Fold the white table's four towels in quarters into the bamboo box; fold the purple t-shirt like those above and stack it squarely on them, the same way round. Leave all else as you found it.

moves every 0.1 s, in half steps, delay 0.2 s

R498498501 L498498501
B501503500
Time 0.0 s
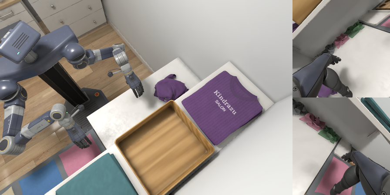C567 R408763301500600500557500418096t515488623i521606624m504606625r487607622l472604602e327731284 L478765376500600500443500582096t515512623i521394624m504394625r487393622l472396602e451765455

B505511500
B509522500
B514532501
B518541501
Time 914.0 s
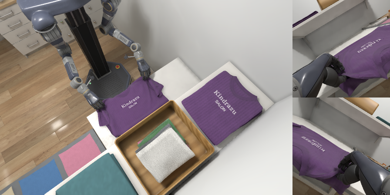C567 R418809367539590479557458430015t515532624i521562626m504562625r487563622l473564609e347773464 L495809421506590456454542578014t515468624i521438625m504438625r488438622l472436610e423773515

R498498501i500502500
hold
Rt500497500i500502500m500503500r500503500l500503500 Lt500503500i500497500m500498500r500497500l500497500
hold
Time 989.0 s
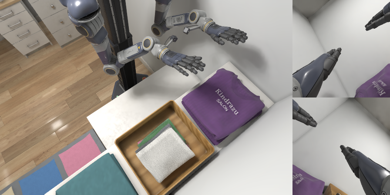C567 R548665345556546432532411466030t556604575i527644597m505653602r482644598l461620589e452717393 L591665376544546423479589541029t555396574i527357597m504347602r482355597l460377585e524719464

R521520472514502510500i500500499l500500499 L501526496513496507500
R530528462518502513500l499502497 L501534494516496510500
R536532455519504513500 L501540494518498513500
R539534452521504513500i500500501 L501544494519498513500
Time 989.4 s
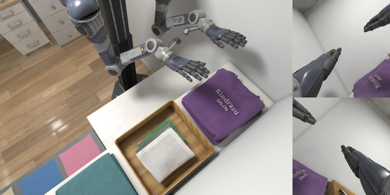C567 R552669341553555435536416459030t556604574i527643596m505653602r482645597l461621587e456716391 L592670375543553427474584547029t555396574i527357597m504347602r482355597l460377585e524719463

R541536452523502516500 L503544497520496511500
R541536452523502516500 L503542497520496511500
R538534454521504513500 L501542494519496513500
R539534452521504513500 L501544494521496513500
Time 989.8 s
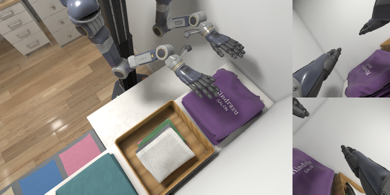C567 R561678330543571444545429445030t556604574i527644597m505653602r482645597l460623585e466712384 L593680374539567437465574558029t555396574i527357597m504347602r482355597l460377585e526719463

R539536452521504513500 L501544494521496513500
R539536452521504515500 L502544492519496513500
R539536450521504515500 L502542492520496511500
R536532453519502513500 L501540494518496511500
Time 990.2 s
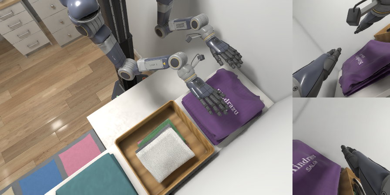C567 R572688318531585457551447432030t556604574i526643597m505653602r482645597l460623585e479702377 L594693373532581451455558568029t555396574i527357597m504347602r482355597l460377585e530719460

R530530460518502511500 L501536496516496510500
R522522470513502507500 L500526498513498507500
R513512482507502504500 L498516500507500506500
R504508491503500503500 L498508501503500503500
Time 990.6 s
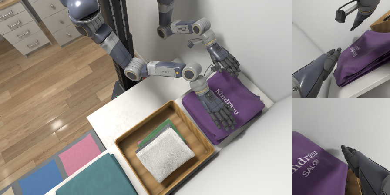C567 R579695310522592468553461425030t556604574i526643597m505653602r482645597l460623585e486695372 L594700372527588462450547573029t555396574i527357597m504347602r482355597l460377585e533719458

R500506498 L498506501
R498510501 L496512501
R495520503 L496518501
R496528501 L498524501
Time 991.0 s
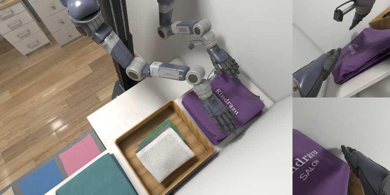C567 R580697308520593471554464424030t556604574i526643597m505653602r482645597l460623585e488691371 L594703372525590464448544574029t555396574i527357597m504347602r482355597l460377585e533718457

R498534500 L498528500
R498536501 L498530500
R498534501 L498532501
R496534501 L497530503
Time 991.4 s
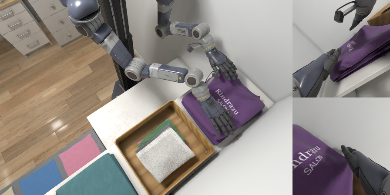C567 R580704308520593471554464424030t556604574i526643597m505653602r482645597l460623585e487693372 L594709372525590464449544574029t555396574i527357597m504347602r482355597l460377585e530719460

R496536501 L496530501
R496532501 L496528501
R498528501 L498524501
R498522501 L498518501
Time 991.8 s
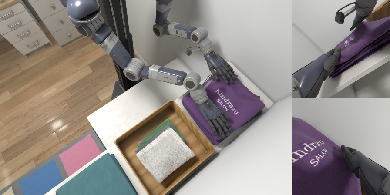C567 R580712308520593470554464424030t556604574i526643597m505653602r482645597l460623585e485696373 L594716372525590464449544574029t555396574i527357597m504347602r482355597l460377585e526719462

R498512501 L498512501
R498506501 L498506501
hold
hold
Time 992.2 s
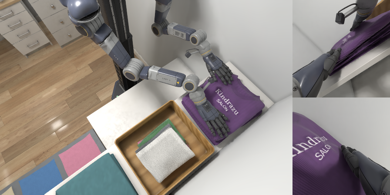C567 R580717308520593470554464424030t556604574i526643597m505653602r482645597l460623585e484697373 L594720372525590464449544574029t555396574i527357597m504347602r482355597l460377585e524719464

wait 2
Lr500501501
R498500501 L498502500
hold
R498502501 L496504501
R496502501 L496504501
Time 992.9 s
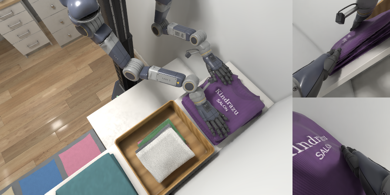C567 R580717308520593470554464424030t556604574i526644597m505653602r482645597l460623585e484697373 L594720372525590464449544574029t555396574i527357597m504347602r482355598l460377585e524719464

L498504501
R498500501
R498502501 L498502501
R498502501 L498504501
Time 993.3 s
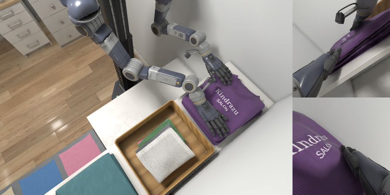C567 R580718309520593470554464424030t556604574i526644597m505653602r482645597l460623585e484697373 L594721372525590464449544574029t555396574i527357597m504347602r482355598l460377585e523719464

hold
R498502501 L498502501r500500499
L498504501l501500501
R498502501
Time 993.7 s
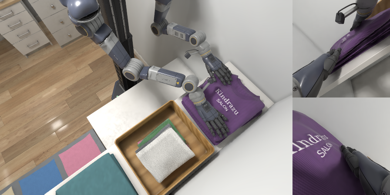C567 R580718309521593470554464424030t556604574i526644597m505653602r482645597l460623585e484697374 L594722372525590464449544574029t555396574i527356597m504347602r482355597l460377585e523719465

Lr500500501
Ll500501501
hold
Lt501500500r500501502l500501500
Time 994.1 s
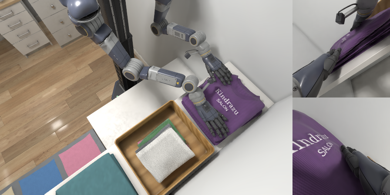C567 R580719309521593470554464424030t556604574i526644597m505653602r482645597l460623585e484697374 L594722372525590464449544573030t555396574i527356596m504346602r482354596l460377585e523719465

Ri501500499
hold
Lr500500499
hold
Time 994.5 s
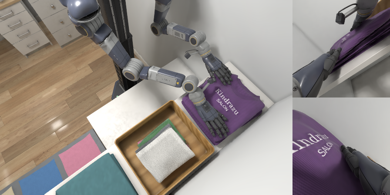C567 R580719309520593470554464424030t556604574i527644596m505653602r482645597l460623585e484697374 L594722372525590464449544573030t556396574i527356596m504346602r482354597l460377585e523719465

Ri500500501 Li500501501
hold
Lr500499498
Lr500499498
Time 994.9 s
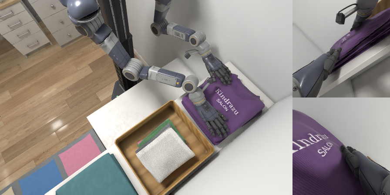C567 R580719309520593470554464424030t556604574i527644596m505653602r482645597l460623585e484697374 L594722372525590464449544573029t556396574i527357597m504346602r483356598l460377585e523719465

Lt500501501r500499497
R498494501 L498498501r500499497
R498486501i499500500 L498492501t500500501r499498496
R498474501 L498478500r499497494
R498460501 L498460500r499496493
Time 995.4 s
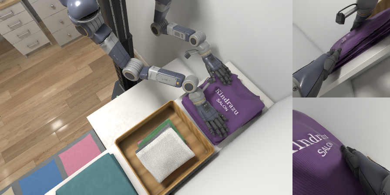C567 R580718309520593470554464424030t556604574i527644597m505653602r482645597l460623585e484697374 L594722372525590464449544574030t556396575i527357597m504346602r483356599l460377585e523719465

R496448501 L496446501t500500499r500496493
R496442501 L496442501t500500499r500498497
R495444503499500498500 L498446501499500498500i500499500r500499498
R492450506495500495500 L497452503497502497500
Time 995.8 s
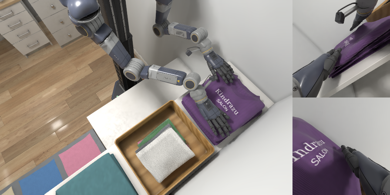C567 R580709309521593470554464424030t556604574i526644597m505653602r482645597l460623585e486695372 L594713372525590464449544574029t556396575i527357597m504347602r482354597l460377585e528719461

R482456514491498494500 L493458504493502496500r500499498
R471460524489498493500 L488460505491502494500i500500499r500499499
R461462532490498491500 L484464506491502494500i500499499
R456464539488498491500 L482466506489504493500i500500499r500498497
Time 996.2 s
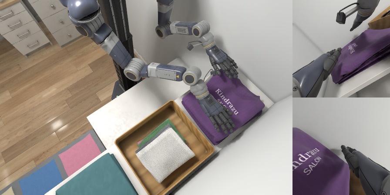C567 R579699310524592467553460426030t556604574i526644597m505653602r482645597l460623585e485696373 L594704372526588461450547573030t556396574i527356597m504347602r482356599l460377585e530719459

R449468541487498493500 L482470506489504493500i500501500r500498497
R448472543489498493500 L484472508491502494500i500501501
R448474543490498491500 L482472508491502494500r500499498
R449476541490498491500 L482474508491504496500r500498497
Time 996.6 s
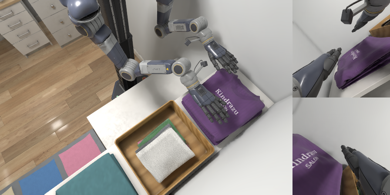C567 R568691319531586459551448431030t556604574i526644597m505653602r482645597l460623585e475705378 L591695373530583453455555570030t556396574i527357597m504347602r483356599l460377585e528719461

R451480540489498493500 L484476506491504496500
R454482536491498494500 L486476507491502494500r500497497
R454482536491496494500 L486476507493502494500
R453482534491496494500 L486476507493502496500r499497497
